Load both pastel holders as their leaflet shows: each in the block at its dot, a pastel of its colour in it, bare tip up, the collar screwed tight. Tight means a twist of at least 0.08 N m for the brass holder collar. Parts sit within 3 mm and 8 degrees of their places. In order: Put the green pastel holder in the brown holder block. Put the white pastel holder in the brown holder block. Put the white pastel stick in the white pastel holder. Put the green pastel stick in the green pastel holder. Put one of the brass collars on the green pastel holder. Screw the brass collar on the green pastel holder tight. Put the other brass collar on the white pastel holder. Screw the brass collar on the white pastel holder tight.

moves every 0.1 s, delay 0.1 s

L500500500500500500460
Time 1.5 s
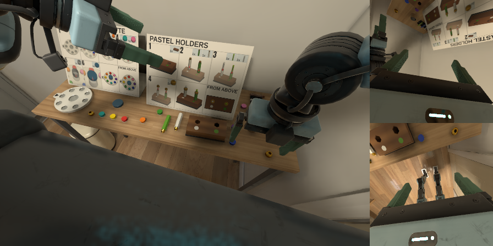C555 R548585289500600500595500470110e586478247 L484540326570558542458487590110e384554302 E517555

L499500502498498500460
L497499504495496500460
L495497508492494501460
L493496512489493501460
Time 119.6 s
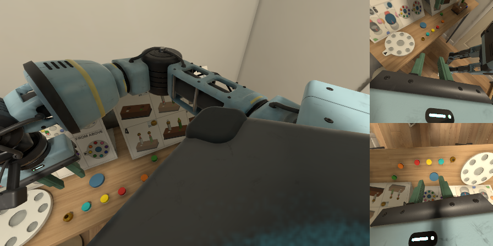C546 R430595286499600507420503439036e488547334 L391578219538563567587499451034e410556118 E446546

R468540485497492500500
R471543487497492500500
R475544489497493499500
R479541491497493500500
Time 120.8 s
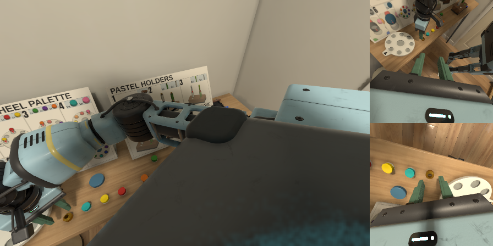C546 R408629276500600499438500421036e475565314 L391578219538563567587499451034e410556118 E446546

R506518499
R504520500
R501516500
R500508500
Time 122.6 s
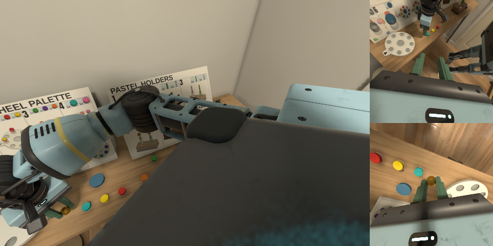C546 R415624279500600500449499414022e478564320 L391578219538563567587499451034e410556118 E446546

R535474520500482499500
R539477523500482500500
R542479524500482499500
R543482525500483499500
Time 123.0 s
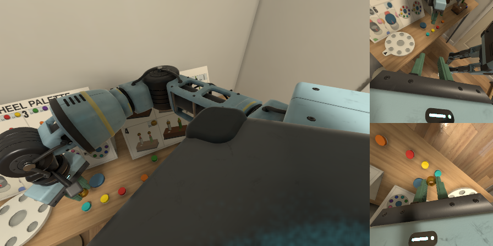C546 R431613288499600500475500403022e489557335 L391578219538563568587499452034e410556118 E446546

R544485525500483499500
R545487526500484499500e542489527
R545488526500484499500
R545490526499484499500
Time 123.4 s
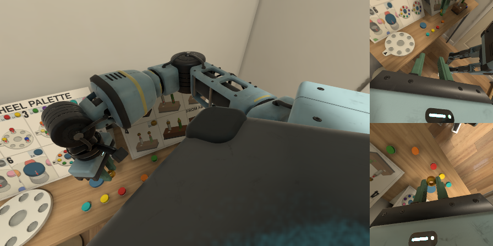C546 R447607297500600500497500400022e506553348 L391578219538563568587499452034e410556118 E446546

R545492527500485499500
R545493527500485499500
R546494526500484499500
R546495526500484500500
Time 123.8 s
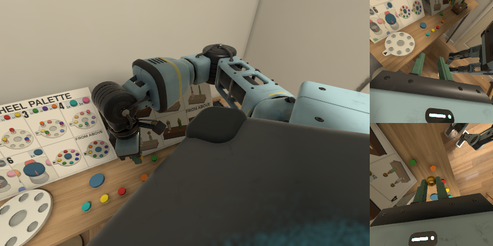C546 R470603310500600500523500403022e528551356 L391579219538563568587499452034e410556118 E446546

R545496526500484500500
R545496527500484499500
R545497527500483499500
R545498526500483499500
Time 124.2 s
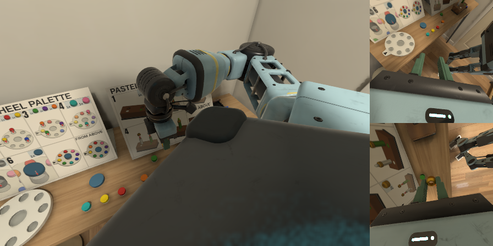C546 R489601322500600500547500411022e554550358 L391579219538563568587499452034e410556118 E446546

R543499525501482500500
R540500523501482500500
R536501521500482499500
R530501518500482499500
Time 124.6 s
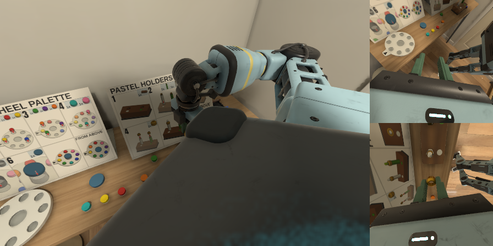C546 R508601332500600500568500427022e580549351 L391578219538563568587499452034e410556118 E446546

R523502515500483500500
R517504511500486500500
R510509506501491499500
R503512502501494499500
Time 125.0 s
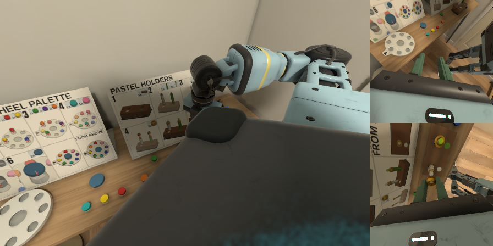C546 R517603338500600500583500444022e593548344 L391578219538563567587499452034e410556118 E446546

R500508500500497500500
hold
hold
hold
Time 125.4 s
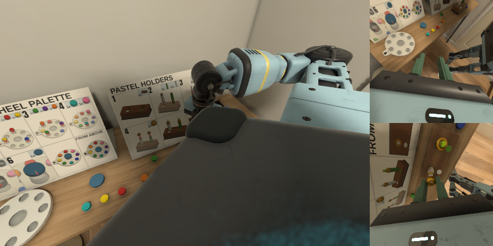C546 R517606338500600500585500448022e594548343 L391578219538563567587499451034e410556118 E446546

R500501500
R500503501
R500505501
R500505501
R500505500
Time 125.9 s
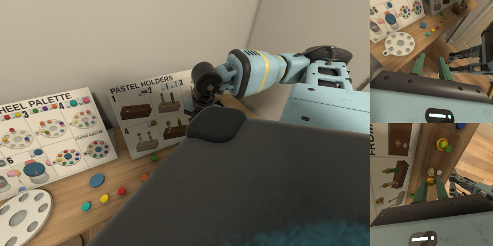C546 R518607338501600500585500448022e594548343 L391579219538563567587499451034e410556118 E446546

R500505500
R500505500
R500505500
R500504500499500501500
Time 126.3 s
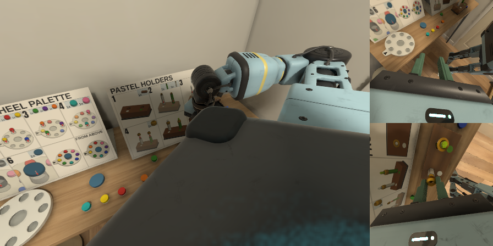C546 R517609338500600500585500448022e594548343 L391579219538563567587499451034e410556118 E446546

R500504500498500503500
R500504500497500504500
R501503500496500504500
R501503501497500503500
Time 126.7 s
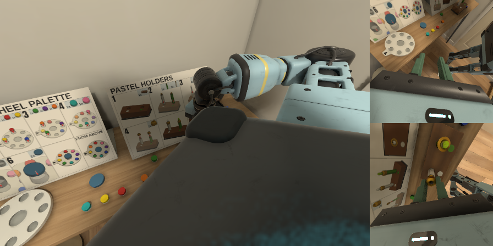C546 R517611338497600497585501448022e596548342 L391579219538563567587499451034e410556118 E446546

R501503501
R500503500
R500503500
R500502500501500499500
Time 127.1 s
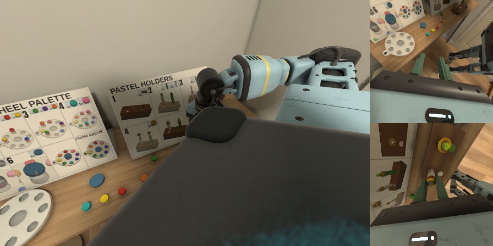C546 R518612338494600495585502447022e597547341 L391579219538563567587499452034e410556118 E446546

R500502500503500497500
R499502499504500496500
R499502499503500497500
R500502500502500498500
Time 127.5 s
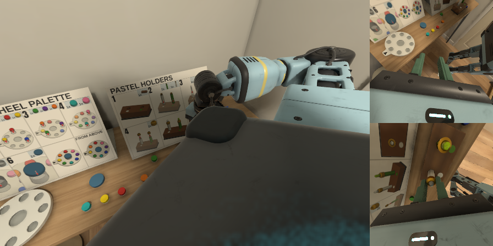C546 R518613338497600498585501448022e595548342 L391579219538563567587499452034e410556118 E446546

R500503500
R501504500
R500500500
hold
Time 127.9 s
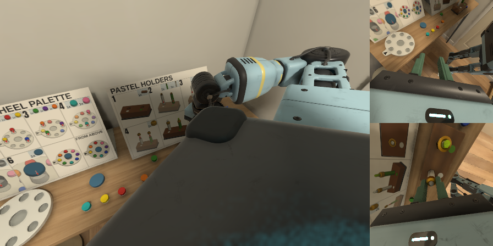C546 R517614338499600500585501447022e594548343 L391579219538563567587499452034e410556118 E446546

hold
hold
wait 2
R501500500500500499500
R501500500500504499500
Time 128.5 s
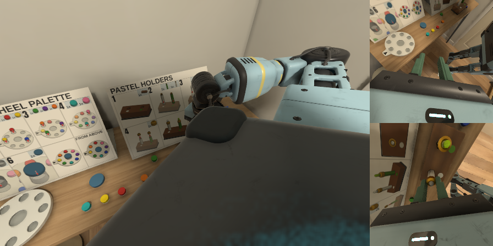C546 R517613338500600500585500447022e594548343 L391579219538563567587499451034e410556118 E446546

R501501500500523499500
R501501500500540500500
R501501500500537500500
R501501500500525499500
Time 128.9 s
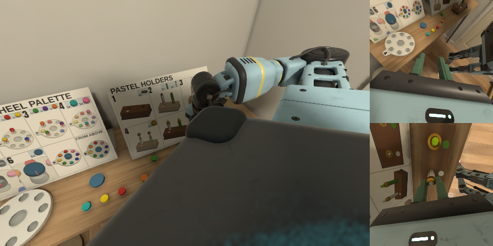C546 R518614338500600500564500423022e594548343 L391579219538563567587499451034e410556118 E446546

R500500500500495500500
hold
hold
hold
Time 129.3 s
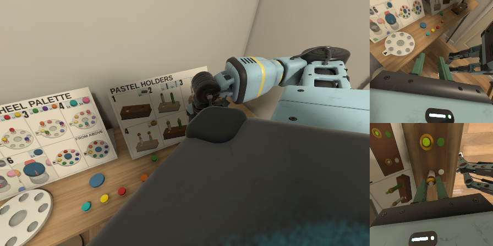C546 R517613338500600500558500418022e594548343 L391579219538563567587499451034e410556118 E446546

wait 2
R500500500499504500500
R500501500499523500500
R500501499500543500500
R500501499500552500500
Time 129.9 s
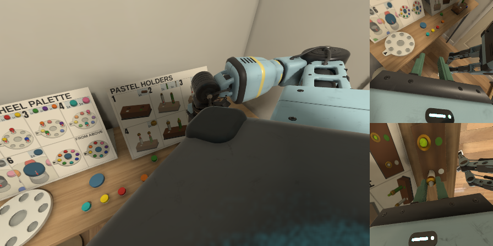C546 R517614338500600500545500411022e594548343 L391578219538563567587499451034e410556118 E446546

R500502499499554500500
R500502499499555500500
R500502499500554500500
R500502499500554500500
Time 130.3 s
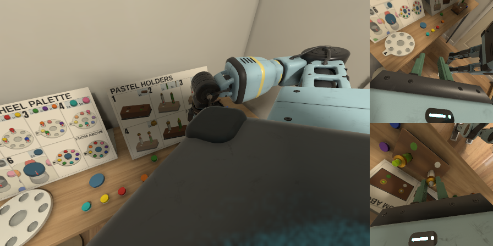C546 R517614338500600500467500406022e594548343 L391579219538563567587499452034e410556118 E446546

R500502499499554500500
R500502499499555500500
R500502499500552500500
R500502499500539500500
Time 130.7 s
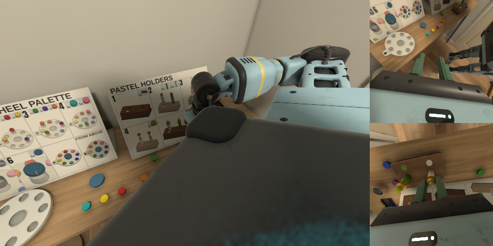C546 R517614338500600500408500460022e594548343 L391579219538563567587499452034e410556118 E446546

R500502499499525500500
R500502499499519500500
R499502499500518500500
R499502499500518500500
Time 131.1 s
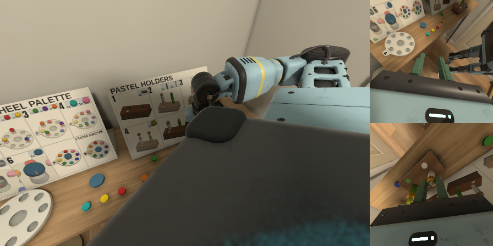C546 R517614338500600500400500505022e594548344 L391579219538563567587499451034e410556118 E446546

R500502500499520500500
R500502500499533500500
R500502500500547500500
R500502499500553500500
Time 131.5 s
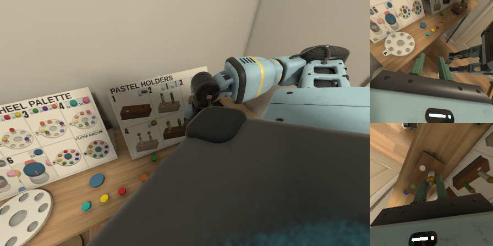C546 R517614338500600500409500541022e593548344 L391579219538563567587499451034e410556118 E446546

R500502500500550500510
R500502500500531500508
R500500500500482500500
R500498500500472500500
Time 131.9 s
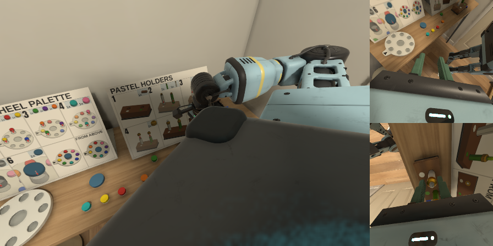C546 R517614338500600500453500589032e593547344 L391579219538563567587499451034e410556118 E446546

R500499500
hold
hold
R500500500500479500500
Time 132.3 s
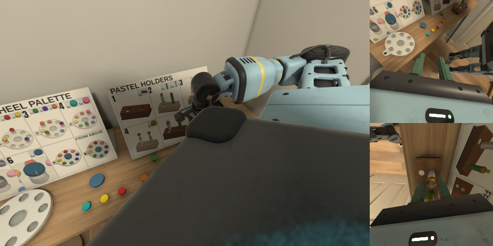C546 R517614338500600501433500575030e593547344 L391578219538563567587499451034e410556118 E446546

R500500500500457500500
R500501500500449500500
R500501500500449500500
R500500501500449500500
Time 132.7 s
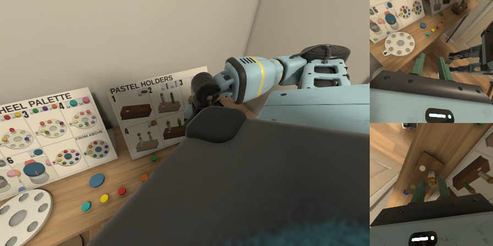C546 R517614338500600500403500523030e594547344 L391578219538563567587499452034e410556118 E446546

R500500500500449500500
R500501500500449500500
R500501500500448500500
R500500500500448500500
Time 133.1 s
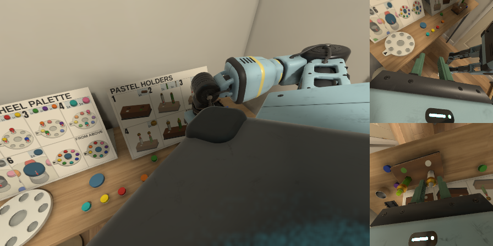C546 R517614338499600500414500449030e594547344 L391578219538563567587499452034e410556118 E446546

R500500500500449500500
R500500500500449500500
R500500500500449500500
R500500500500449500500
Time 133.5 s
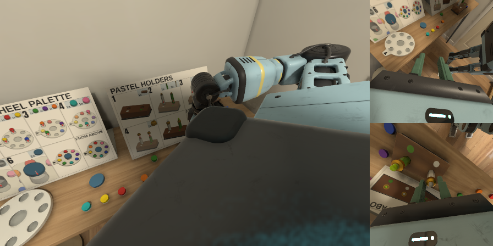C546 R517614338500600500475500403030e593547344 L391579219538563567587499451034e410556118 E446546

R500500500500449500500
R500500500500449500500
R500500500500449500500
R500500500500448500500e500504500 Le500500501
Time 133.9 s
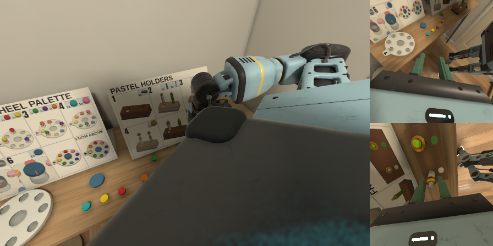C546 R517614338500600500541500409030e593546344 L391579219538563567587499451034e410556118 E446546

R500500500500449500500
R500500500500447500500
R500501499500447500500
R500500500500448500500
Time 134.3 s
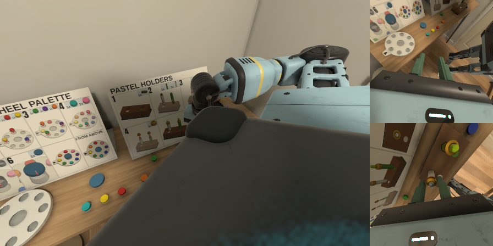C546 R517614338500600500596500472030e593547344 L391579219538563567587499451034e410556118 E446546

R500500500500449500500
R500500500500449500500
R500500500500449500500
R500500500500449500500
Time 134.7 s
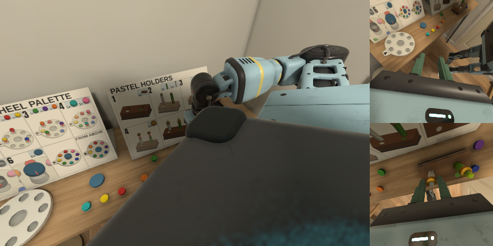C546 R517614338500600500592500539030e593547344 L391579219538563567587499451034e410556118 E446546

R500500500500449500500
R500500500500448500500
R500500500500452500500
R500500500500471500500
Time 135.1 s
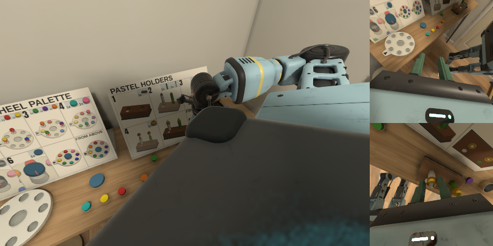C546 R517614338500600500530500596030e593547344 L391579219538563567587499451034e410556118 E446546

R500500500501490500500
hold
R500500500500500499469
hold
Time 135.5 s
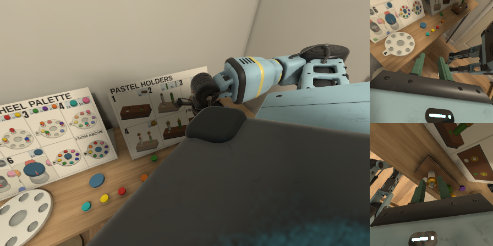C546 R517614338500600501513499599029e593547344 L391579219538563567587499451034e410556118 E446546

hold
hold
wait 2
R500500500500523501500
R500500500500545501500
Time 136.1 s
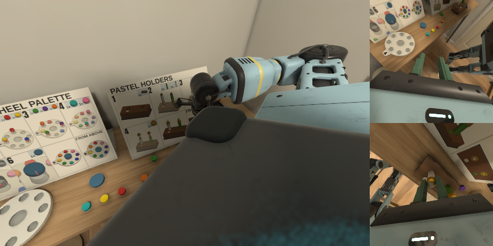C546 R517614338501600500517500599022e593547344 L391579219538563567587499451034e410556118 E446546

R500500500500552500500
R500500500500553500500
R500500500500554500500
R500500500500554500500
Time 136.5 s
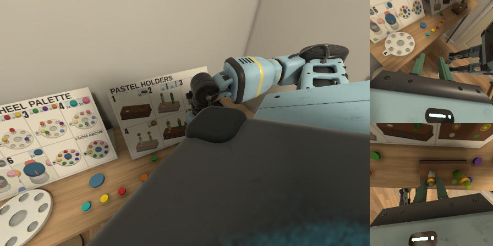C546 R517614338500600500582500557022e593547344 L391579219538563567587499451034e410556118 E446546

R500500500500554500500
R500500500500553500500
R500500500500553500500
R500500500500553500500e501503499 Le500499500
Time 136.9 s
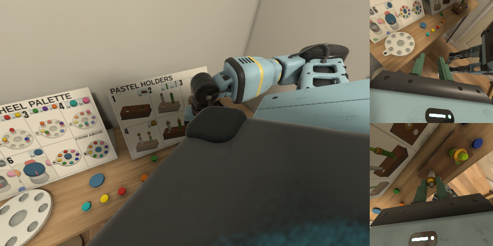C546 R517614338500600500598500480022e593547344 L391579219538563567587499451034e410556118 E446546

R500500500500554500500
R500500499500554500500
R500500499500553500500
R500500499499554500500
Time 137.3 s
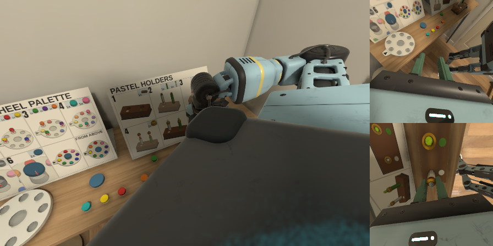C546 R517614338500600500553500415022e593547344 L391578219538563567587499452034e410556118 E446546

R500500499499554501500
R500500499500553501500
R500500499500554500500
R499500500499554500500
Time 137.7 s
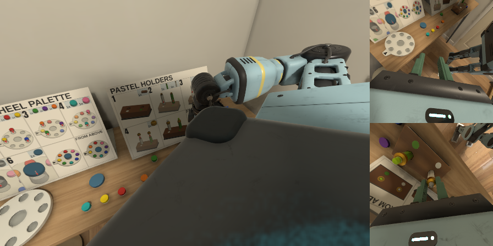C546 R517614338499600501475500403022e594547343 L391578219538563567587499452034e410556118 E446546

R499500500499553500500
R500500499500553501500
R500500499500554501500
R499500500499554501500
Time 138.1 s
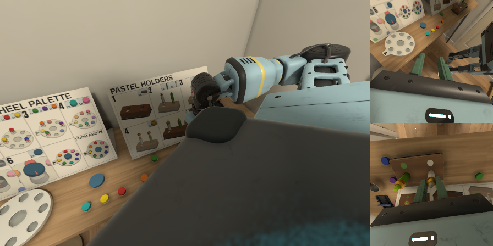C546 R517614338500600501412500452022e593547344 L391578219538563567587499452034e410556118 E446546

R499500500499554500500
R499500500500553500500
R500500500500553501500
R500500500500554501500
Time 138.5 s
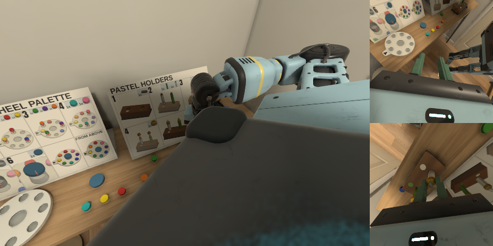C546 R517614338500600500405500530022e593547344 L391578219538563567587499452034e410556118 E446546

R500500500500554500500
R499500500500550500500
R499500500500531500500e500504500 Le500500501
hold
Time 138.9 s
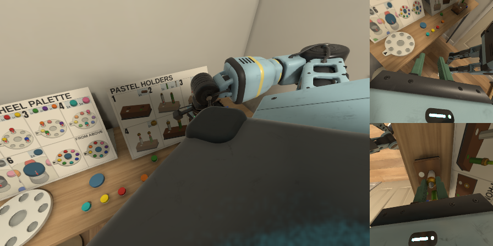C546 R517614338501600500451500587022e593547344 L391578219538563567587499451034e410556118 E446546

R500500500
hold
hold
R500500500500501500500
R500500500500501500510
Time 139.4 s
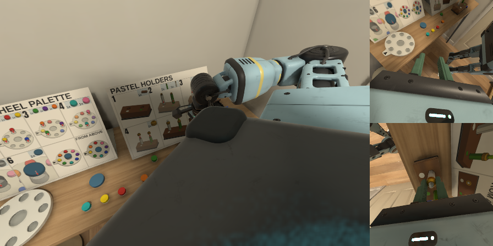C546 R517615338500600500454500589022e593548344 L391579219538563567587499452034e410556118 E446546

R500500500500500500509
hold
hold
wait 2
R500500500500477500500
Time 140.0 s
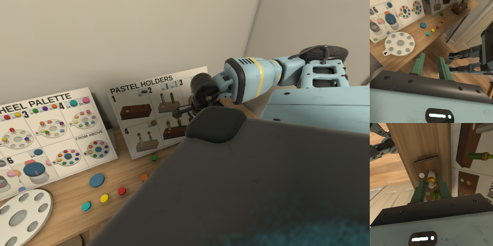C546 R517615338500600500454500589031e593548344 L391579219538563567587499452034e410556118 E446546

R500500500500454500500
R500500500500446500500
R500500500500446500500
R500500500500446500500
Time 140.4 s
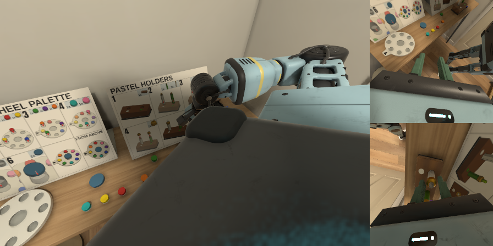C546 R517615338500600500415500552031e593547344 L391579219538563567587499452034e410556118 E446546

R500500500500446500500
R500500500500445500500
R500500500500445500500
R500500500500446500500
